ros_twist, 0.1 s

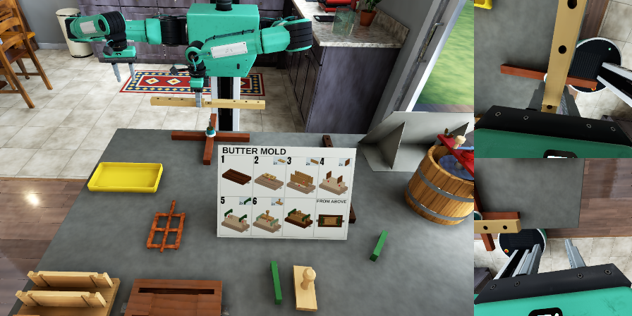R 405 -384 284, 0 0 -100, 15 -99 0, 46. L 425 -93 194, 0 -1 -100, -100 1 0, 30. Base. Camera 1465 60 787, -76 1 -65, -1 100 2

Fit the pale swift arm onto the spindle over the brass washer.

right_twist: {linear: {x: 0.000, y: 0.000, z: 0.000}, angular: {x: 0.00, y: 0.00, z: 0.00}}
right_gripper: {position: 0.046}
left_twist: {linear: {x: 0.001, y: -0.002, z: -0.143}, angular: {x: 0.00, y: 0.00, z: 0.00}}
left_gripper: {position: 0.000}
cmd_vel: {linear: {x: 0.000, y: 0.000}, angular: {z: 0.00}}
